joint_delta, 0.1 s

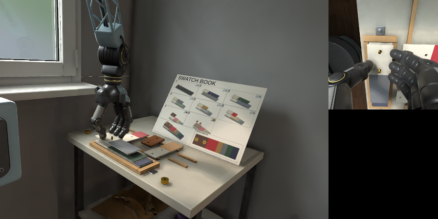R joints -24 46 -4 107 6 29 27, 652 231 862, -2 0 -100, 98 -19 -2, 33, tips 0 -33 176, 30 22 178, 0 23 178, -30 23 178. Torso joints 569. Camera 70 -338 1158, 83 50 -24, 53 -84 9

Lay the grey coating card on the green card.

R500506501498500496500486t500520494i500491497m500489497r500490497
